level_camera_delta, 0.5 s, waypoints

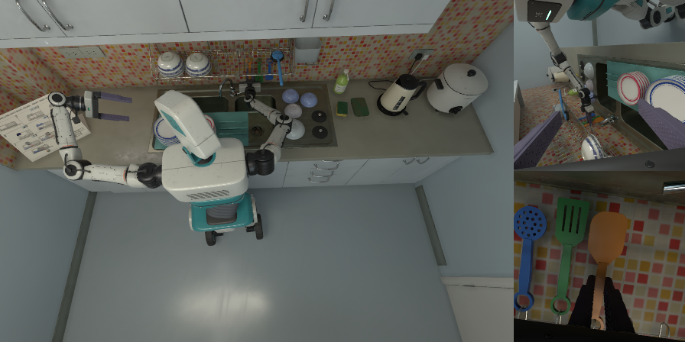R -66 1190 1195, -3 8 100, -100 -1 -3, 15. L -629 952 721, 84 50 18, -49 86 -11, 128. Base. Camera 1350, -2 92 39, 100 2 0

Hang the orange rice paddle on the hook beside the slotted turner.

R498512521506500500521 L500500500 B500500500
